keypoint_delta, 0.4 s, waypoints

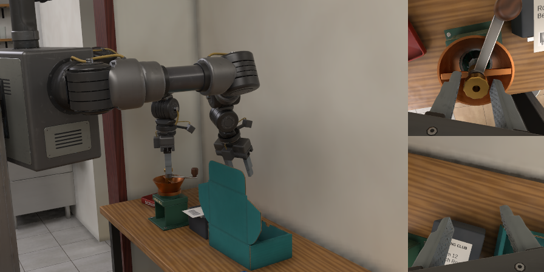R 99 465 1684, 24 91 35, 82 0 -57, 60. L -140 474 1776, 0 100 0, 8 0 -100, 38. Base. Camera 664, -1 20 98, 100 4 0

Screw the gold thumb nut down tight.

R500500500 L500501499544499527456499474 B500500500
